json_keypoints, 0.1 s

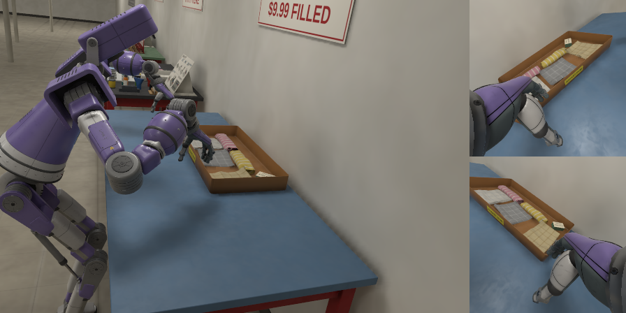R 433 -214 170, -15 13 -98, 95 29 -10, 83, tips 15 -2 124, 21 96 126, 4 95 125, -12 96 122. L 408 338 173, -19 -16 -97, -94 30 14, 83, tips 15 2 125, 21 -96 125, 4 -96 126, -12 -96 122. Base. Camera 114 -1424 694, 34 86 -37, 94 -32 12
{"right": {"points": [451.1, -230.4, 287.8, 384.7, -229.5, 175.5, 482.3, -199.4, 164.9], "thumb": [14.7, -2.1, 124.3], "index": [21.2, 95.8, 125.7], "middle": [3.6, 95.4, 125.5], "ring": [-12.4, 96.1, 121.8]}, "left": {"points": [431.3, 356.8, 288.9, 359.7, 353.2, 179.7, 456.8, 322.1, 165.6], "thumb": [14.5, 2.1, 124.8], "index": [21.3, -95.8, 125.5], "middle": [4.1, -95.8, 125.6], "ring": [-12.3, -95.8, 121.9]}, "base": [0.0, 0.0, 0.000]}

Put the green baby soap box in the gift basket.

{"right": {"points": [445.7, -236.4, 288.8, 378.8, -235.5, 176.7, 476.4, -205.3, 165.8], "thumb": [14.8, -1.6, 124.4], "index": [21.2, 95.4, 125.8], "middle": [3.6, 94.8, 125.5], "ring": [-12.4, 96.3, 121.8]}, "left": {"points": [428.6, 359.2, 288.5, 356.8, 355.7, 179.5, 454.0, 324.6, 165.2], "thumb": [14.6, 1.4, 124.8], "index": [21.3, -95.9, 125.4], "middle": [4.3, -95.4, 125.6], "ring": [-12.5, -95.7, 121.9]}}
